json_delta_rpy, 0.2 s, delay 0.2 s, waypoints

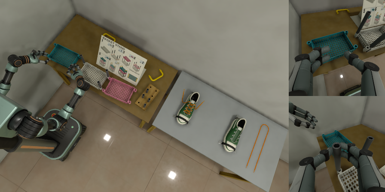R 550 -30 193, 39 85 -36, 91 -42 0, 12, tips 0 -15 144, 12 14 146, -12 15 146. L 519 182 191, 72 -26 -64, -34 -94 0, 34, tips 0 26 145, 12 -25 146, -12 -25 147. Base. Camera 223 -735 1607, 29 6 -96, 50 -86 9

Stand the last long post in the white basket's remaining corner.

{"right": {"position": {"x": 5.1, "y": 2.0, "z": -12.1}, "grip": 0.00, "thumb": {"thumb_x": 0.0, "thumb_y": 27.5, "thumb_z": -15.4}, "index": {"index_x": 0.0, "index_y": -22.1, "index_z": -10.6}, "middle": {"middle_x": 0.0, "middle_y": -24.5, "middle_z": -11.7}}, "left": {"position": {"x": 0.0, "y": 0.1, "z": 0.0}, "grip": 0.26, "thumb": {"thumb_x": 0.0, "thumb_y": 0.1, "thumb_z": 0.0}, "index": {"index_x": 0.0, "index_y": 0.3, "index_z": -0.1}, "middle": {"middle_x": 0.0, "middle_y": -0.1, "middle_z": -0.1}}, "base": {"forward": 0.5, "left": -0.4, "turn_left": 0.0}}
